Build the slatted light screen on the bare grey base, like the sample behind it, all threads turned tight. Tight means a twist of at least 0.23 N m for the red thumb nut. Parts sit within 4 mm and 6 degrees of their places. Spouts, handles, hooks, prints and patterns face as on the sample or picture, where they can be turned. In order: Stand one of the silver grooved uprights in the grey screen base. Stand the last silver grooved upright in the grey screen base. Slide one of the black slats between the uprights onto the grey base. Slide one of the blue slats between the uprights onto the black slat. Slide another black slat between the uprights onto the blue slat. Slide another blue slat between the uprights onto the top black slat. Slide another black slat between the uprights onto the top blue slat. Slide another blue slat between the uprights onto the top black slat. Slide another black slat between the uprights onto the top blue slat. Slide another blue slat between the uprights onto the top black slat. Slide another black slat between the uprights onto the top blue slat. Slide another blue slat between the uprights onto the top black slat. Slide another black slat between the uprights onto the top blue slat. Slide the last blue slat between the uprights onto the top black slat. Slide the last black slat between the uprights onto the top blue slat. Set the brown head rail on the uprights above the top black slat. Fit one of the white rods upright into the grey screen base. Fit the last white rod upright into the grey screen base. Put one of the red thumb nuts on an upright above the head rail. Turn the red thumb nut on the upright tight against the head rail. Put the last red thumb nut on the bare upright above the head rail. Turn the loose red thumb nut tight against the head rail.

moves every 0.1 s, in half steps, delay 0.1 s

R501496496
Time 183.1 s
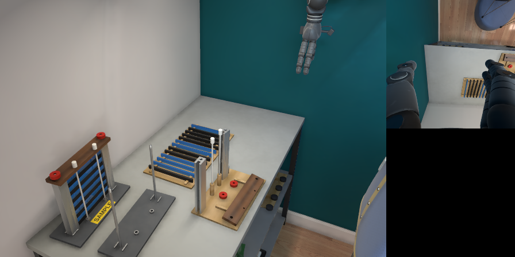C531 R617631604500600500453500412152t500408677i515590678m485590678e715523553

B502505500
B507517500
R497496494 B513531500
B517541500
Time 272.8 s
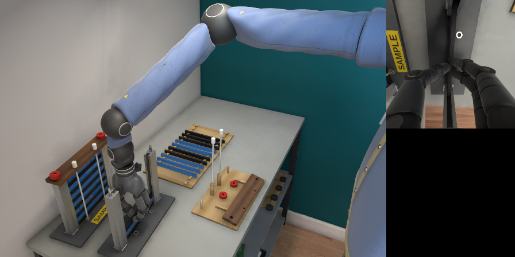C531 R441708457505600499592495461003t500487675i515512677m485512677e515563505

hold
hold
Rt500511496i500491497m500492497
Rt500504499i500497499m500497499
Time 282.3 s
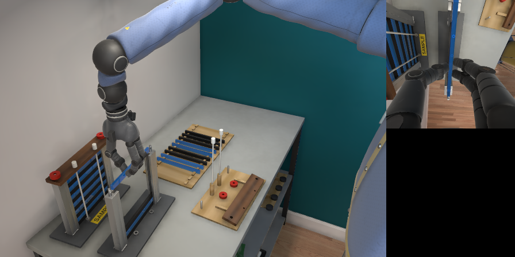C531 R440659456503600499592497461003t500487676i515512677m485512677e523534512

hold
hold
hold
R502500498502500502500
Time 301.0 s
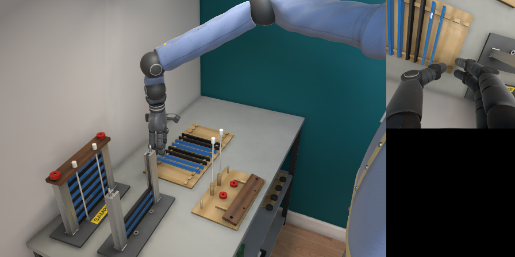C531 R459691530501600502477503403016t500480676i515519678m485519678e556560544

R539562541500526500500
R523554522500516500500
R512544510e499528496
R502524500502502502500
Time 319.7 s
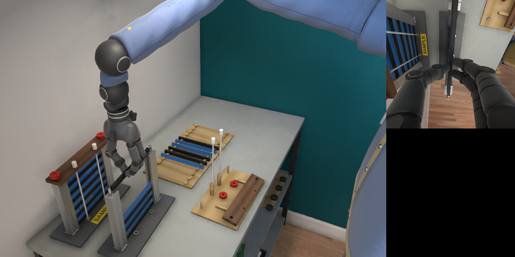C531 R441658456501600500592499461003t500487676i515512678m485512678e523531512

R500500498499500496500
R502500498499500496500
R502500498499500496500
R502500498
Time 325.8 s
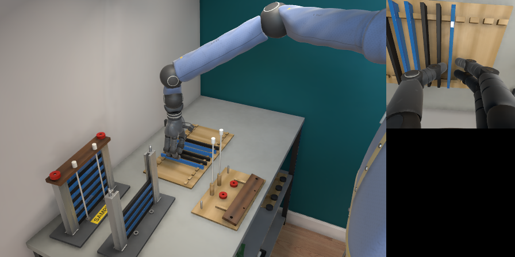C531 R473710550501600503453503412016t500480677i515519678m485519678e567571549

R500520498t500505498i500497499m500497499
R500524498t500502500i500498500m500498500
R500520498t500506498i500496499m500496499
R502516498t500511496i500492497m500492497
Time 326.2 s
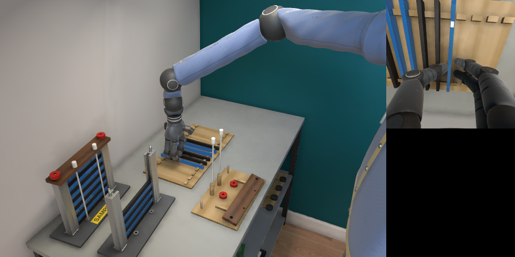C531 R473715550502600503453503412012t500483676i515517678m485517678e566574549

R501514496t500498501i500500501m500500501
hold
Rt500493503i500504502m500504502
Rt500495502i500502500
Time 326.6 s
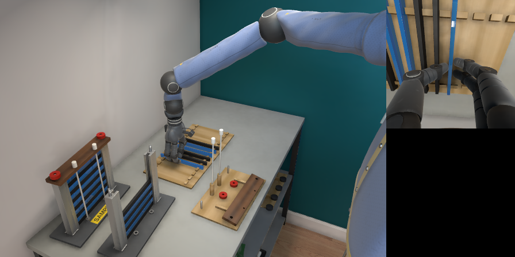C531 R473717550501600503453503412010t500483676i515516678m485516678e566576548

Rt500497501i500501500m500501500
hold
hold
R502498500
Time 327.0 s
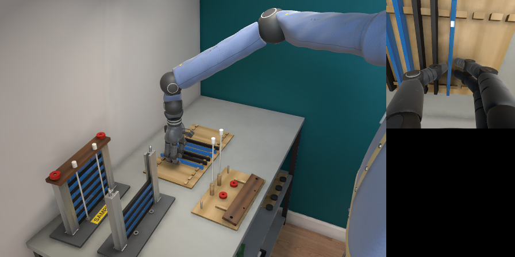C531 R473718550502600503453503412013t500482677i515517678m485517678e565576548

hold
R502498498t500505500i500495500m500495500
hold
Rt500506500i500494500m500495500
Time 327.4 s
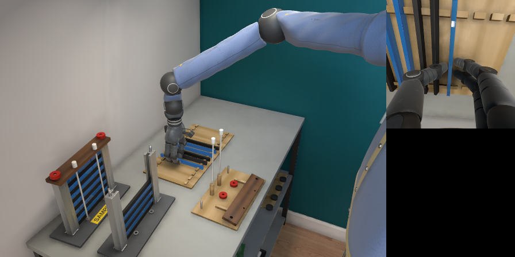C531 R473718550502600503453503412009t500483677i515515678m485515678e565576548

Rt500501500i500494500m500494500
Rt500505497i500496498m500496498
Rt500512494i500492496m500492496
Rt500519491i500489494m500489494
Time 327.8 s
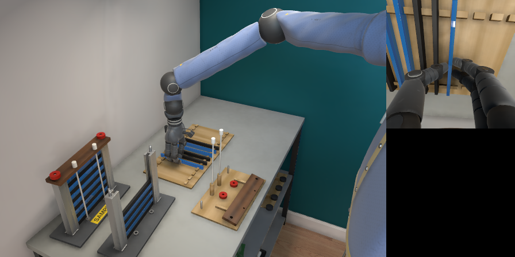C531 R473718550501600503453503412005t500485677i515512678m485512678e566576548

Ri500488495m500488495
hold
Ri500487495m500487495
hold
hold
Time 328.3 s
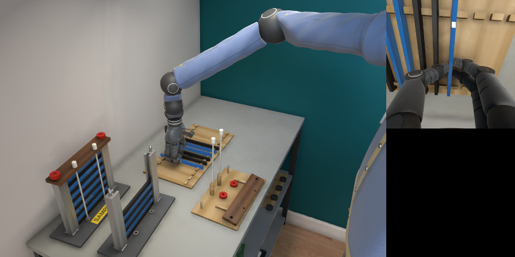C531 R473718550501600503453503412003t500487676i515512678m485512678e566576548

R502482498
R502466498
R499444494500498500500
R496426489500494500500
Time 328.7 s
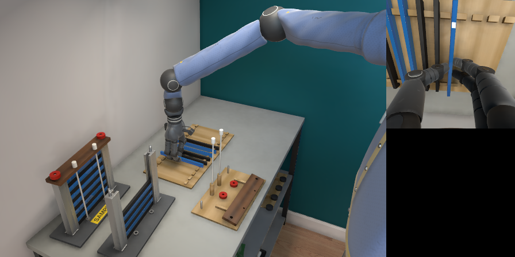C531 R473715550501600503453503412003t500487676i515512678m485512678e567574549

R481414467500478500500e489450498
R469412443500460498500e471444487
R457412427500448498500e457444480
R457418423498444498500
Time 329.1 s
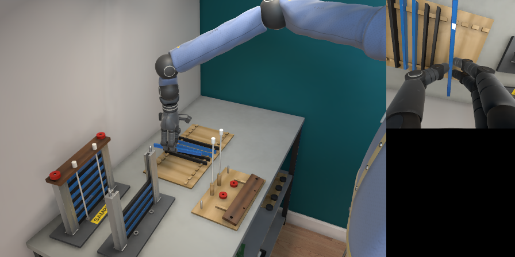C531 R469698544500600503468503405003t500487676i515512678m485512678e566564549

R454418421498444498500
R459422422498444498500
R459418422498444500500
R458420421498444500500e453448466
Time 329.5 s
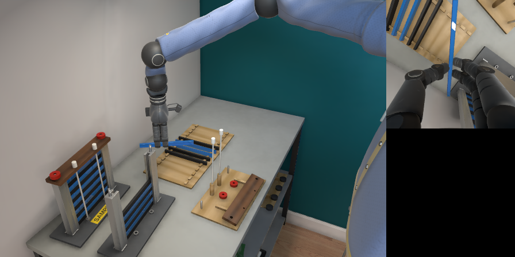C531 R459679526500600502514502401003t500487676i515512678m485512678e558552545

R459424416500444498500e450444461
R461426412500442498500
R462430408498442498500
R465436405498442498500
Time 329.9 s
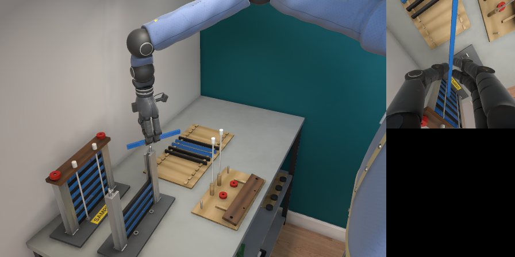C531 R451666510500600501549501413003t500487676i515512678m485512678e548540537

R467438404500442498500
R469442402500442498500e447456445
R474448395498450498500e449460445
R481456390498460498500e451470446
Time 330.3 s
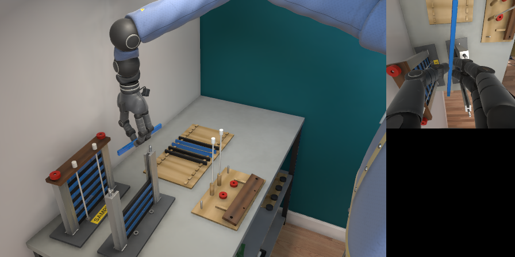C531 R443652487501600501584500446003t500487676i515512678m485512678e538530527

R491470388500474498500e454484450
R495482391500488498500e456496453
R498500407498496498500e459508459
R500514429498498498500e470518473
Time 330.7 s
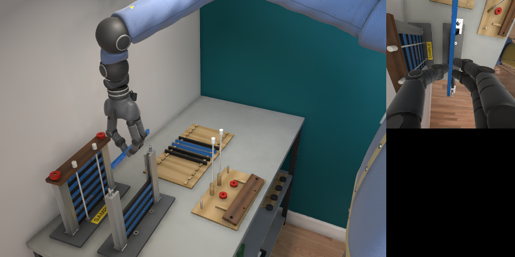C531 R440646464502600500592498461003t500487676i515512678m485512678e529525516

R502530459
R502542479500500500500
R502546491
R501538496
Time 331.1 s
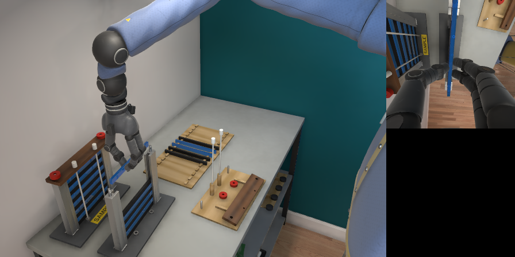C531 R441653457503600500592498461003t500487676i515512678m485512678e524529512

R502520498
R502506498
hold
R501496496
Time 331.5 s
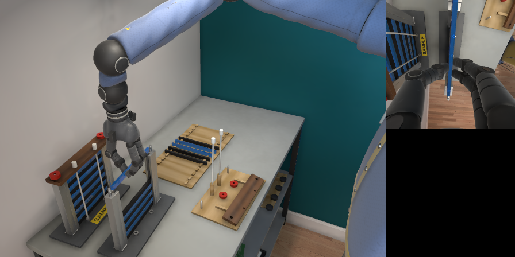C531 R441658457502600500592498461003t500487676i515512678m485512678e523533512

hold
R502500498
R502502498502500502500t500516493i500486494m500487494
R502504498503500504500
R501504496503500504500
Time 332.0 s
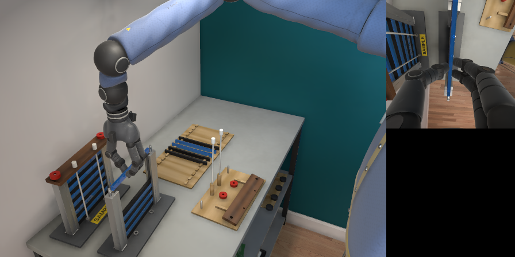C531 R441659457502600500592498461003t500486676i515512678m485512678e523533512

R502506498
R501508496
R501512496
R502520498
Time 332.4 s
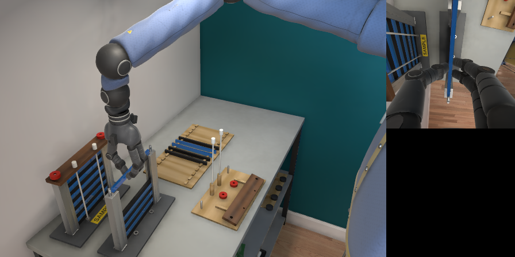C531 R441661457500600501592500461003t500486676i515512678m485512678e523534512

R502538498
R502558498e486540492
R500574498e484544489
R501578496e484552489
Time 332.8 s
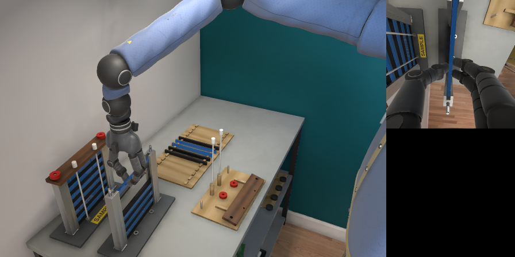C531 R441669457501600501592500461003t500486676i515512678m485512678e521539512

R501568496
R502548498
R502530498
R502518498
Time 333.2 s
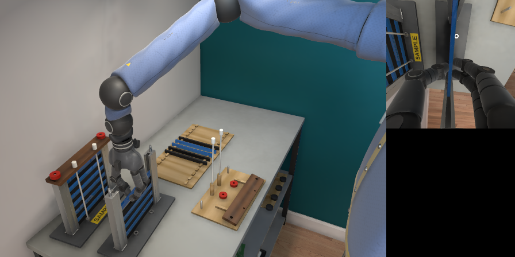C531 R441684457501600501592500461003t500486676i515512678m485512678e519548510

R502508498
hold
hold
Rt500508497i500493497m500493497
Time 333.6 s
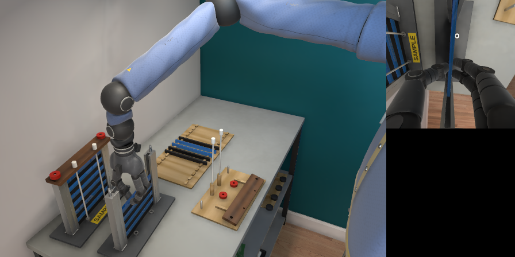C531 R441687457501600501592500461003t500486676i515512678m485512678e519550510

Rt500501500i500499500m500499500
Rt500499500i500501500m500501500
Rt500498500i500503500m500503500
Rt500497500i500504500m500504500
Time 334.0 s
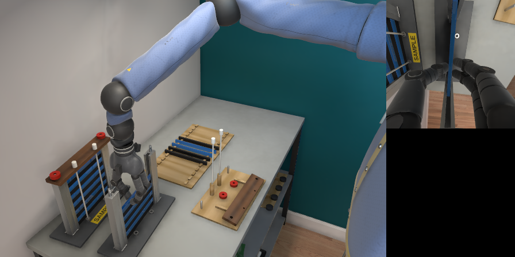C531 R441687457500600501592500461006t500485677i515513678m485513678e519550510

Rt500495500i500506500m500505500
Rt500496500i500504500
hold
hold
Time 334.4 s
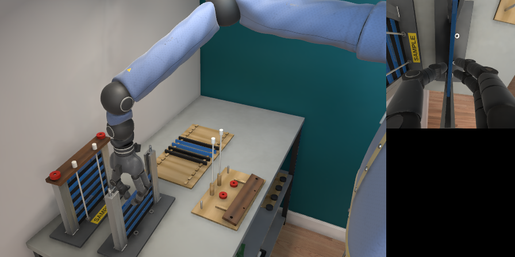C531 R441687457501600501592500461015t500480677i515518678m485518678e519550510

hold
R502486498
R502464498
R499436506
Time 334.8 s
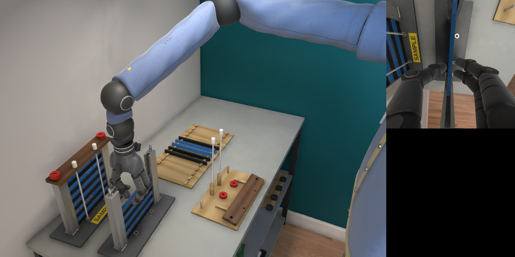C531 R441685457500600501592500461017t500479677i515519678m485519678e519550511

R498414523
R493404546500502498500
R491410571499504496500e526446519
R491422589499508496500
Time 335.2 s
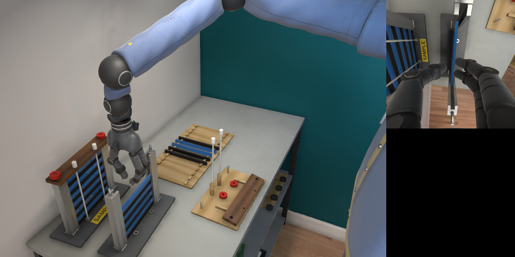C531 R440668464501600501592500460017t500479677i515519678m485519678e523540514

R499434600497516496500
R511454610497528496500
R524476614500540498500
R532496614500548498500e553514551
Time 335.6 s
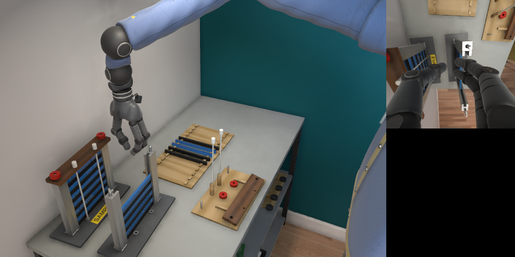C531 R440656487503600499584497447017t500479677i515519678m485519678e532532522

R538510611498552498500e555524553
R542520610500554498500e557532552
R545526607500552498500e554538549
R549532605500548500500e556538546
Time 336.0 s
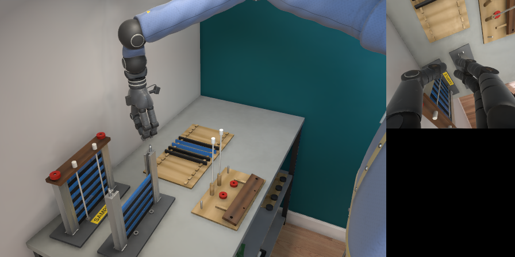C531 R448659511503600496558495419017t500479677i515519678m485519678e545536534

R552538602500546500500e557538544
R555544595500544500500e559542542
R557548593500542500500e554546536
R558552589500540500500e555546534
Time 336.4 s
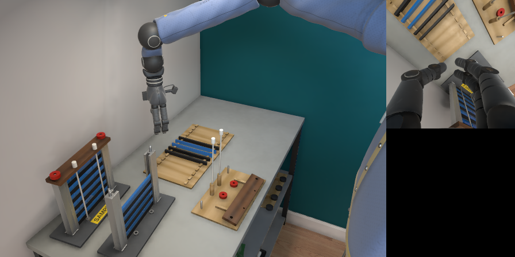C531 R460668534502600494527494404017t500479677i515519678m485519678e559543545

R558554589500538500500e553544531
R559558586502538500500e548546525
R558556587502538500500e545546524
R560558588500538500500e545548522
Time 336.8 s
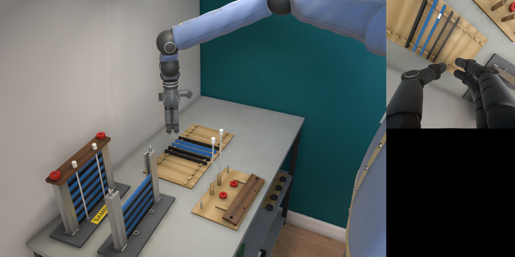C531 R472681553500600494498494400017t500479677i515519678m485519678e571552552

R558554589500538502500e544540518
R559556586500538502500
R559554586502538502500
R554558579502534500500
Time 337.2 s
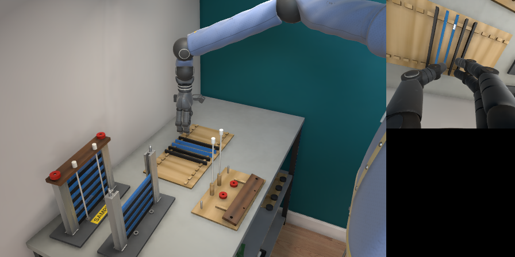C531 R483692571498600493474493404017t500479677i515519678m485519678e581560556

R543558563500528500500
R528554541500520502500
R516548521502510502500
R507532505
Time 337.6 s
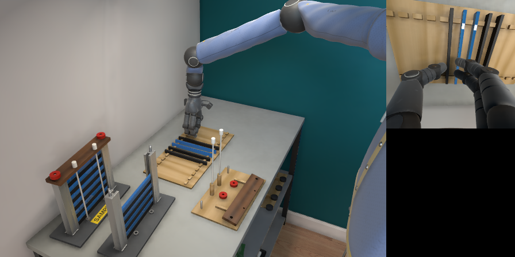C531 R492707586497600493453492412017t500479677i515519678m485519678e587569557

R504514497
hold
hold
hold
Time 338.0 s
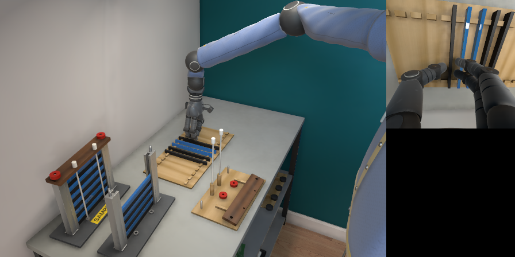C531 R493710586497600494453493412017t500479677i515519678m485519678e587572557

hold
R500510498t500501500i500499500
R500522498t500505498i500496499m500496499
R502524498t500501500i500499500m500499500
R501518496t500506498i500495498m500495498
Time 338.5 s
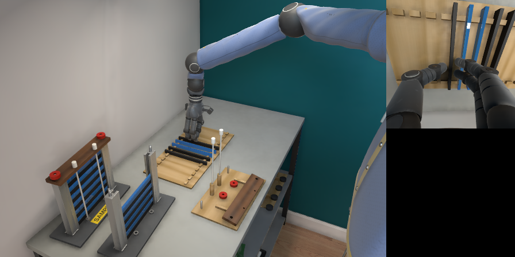C531 R493713586497600494453493412015t500481676i515518678m485518678e585574557

R501516496t500499500i500500501m500501500e480516494
R500512498t500499501i500500501m500501501e480510492
R500506498
Ri500502500
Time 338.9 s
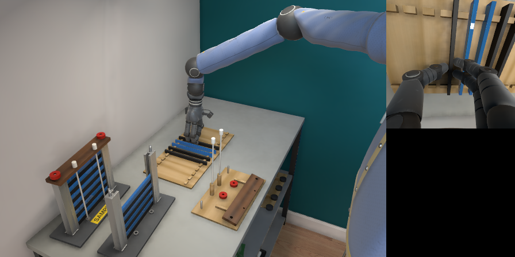C531 R492717586497600494453493412011t500483676i515515678m485516677e584575556

hold
hold
Rt500506500i500501501m500497501
Rm500496501
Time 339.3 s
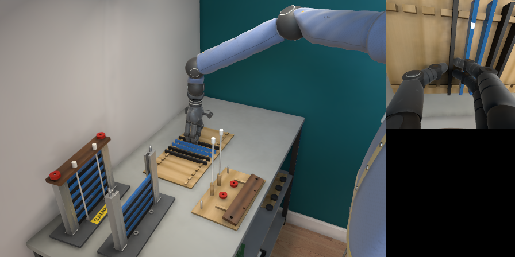C531 R492717587496600494453493412011t500482677i515515677m485515678e584575556

Rt500506500m500501500
Rt500501499i500501500m500499499
Rt500507496i500495498m500494497
Rt500513494i500490497m500488496
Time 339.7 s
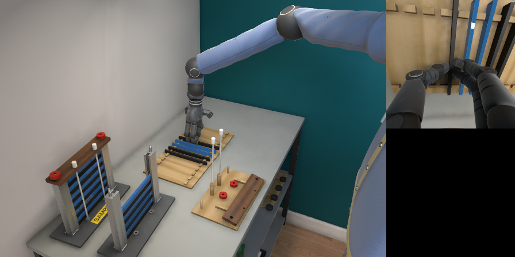C531 R492717587497600494453493412006t500486677i515515678m485514678e584575556

Rt500517492i500488496m500486495
hold
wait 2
R502482498
R501466496
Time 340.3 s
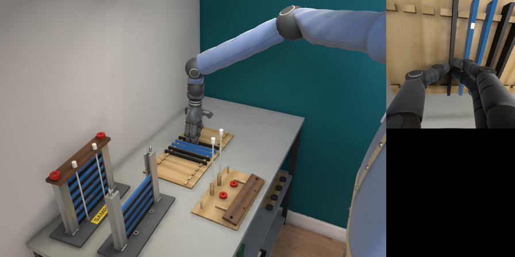C531 R492718586497600494453493412003t500487676i515513677m485512678e584576556

R498440492
R495422483500496500500
R479416453500484500500
R464426421502474498500
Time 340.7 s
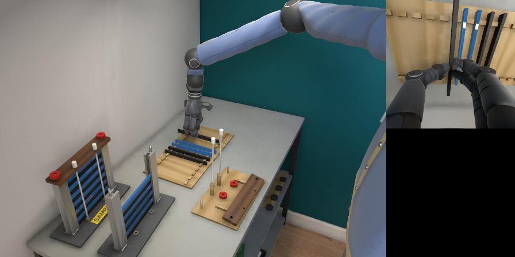C531 R491705584496600494455493411003t500487676i515513677m485512678e587570558

R455434403502468498500e459460490
R452436401502466498500
R454436401500466498500
R454438401500466498500
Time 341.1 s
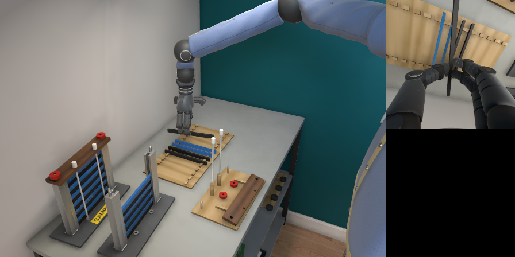C531 R482691564499600495477495403003t500487676i515513677m485512678e583560557

R456440400500466500500
R454438399500464500500e449466479
R456438399502460500500e444462474
R454440397502458500500e435462468
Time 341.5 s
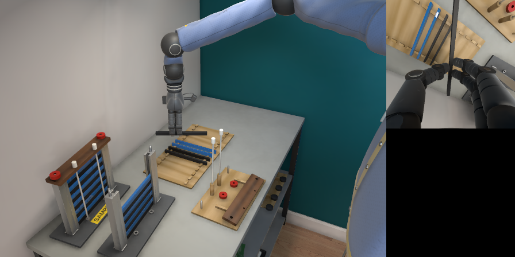C531 R472678544500600496504496400003t500487676i515513677m485512678e575553553

R456444399500458498500e441466469
R454438399500456500500
R460444400500454500500
R458440398500454500500
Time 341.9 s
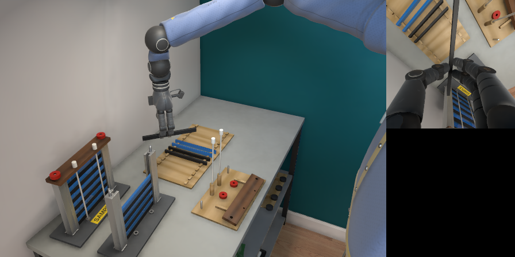C531 R464668525501600497531497405003t500487676i515513677m485512678e563544547

R458444396500454500500e434464454
R458444396502454500500e433460450
R459448394502456500500e435464447
R461454391500458500500i500489495e439472449
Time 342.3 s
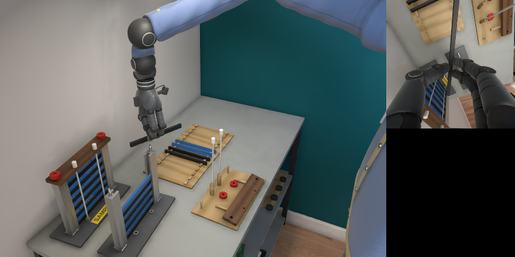C531 R453655501501600499565498424003t500487676i515513677m485512678e550535538

R464464387500462500500e438476445
R465466384500464502500
R469474384500466502500
R474482385500470500500
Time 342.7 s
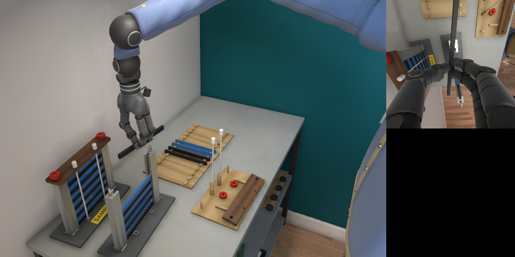C531 R445648477501600500584499445003t500487676i515513677m485512678e537528526

R479494400500476500500
R483508422500480500500
R491528451498488500500e470518473
R495542476498494502500
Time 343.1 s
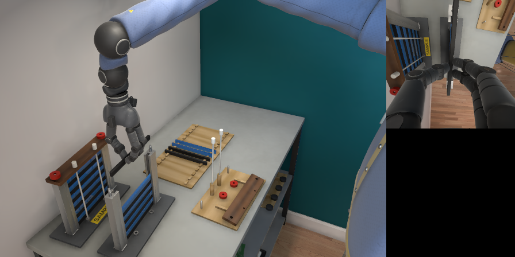C531 R441648459501600500591499459003t500487676i515513677m485512678e527527515

R500546492
R502540498
R502522498
hold
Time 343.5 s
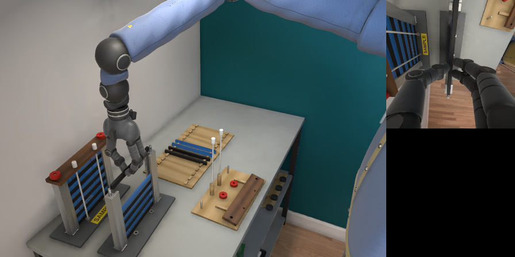C531 R440658456501600500592499462003t500487676i515513677m485512678e524532513

R501496496
hold
hold
R500498500500500498500
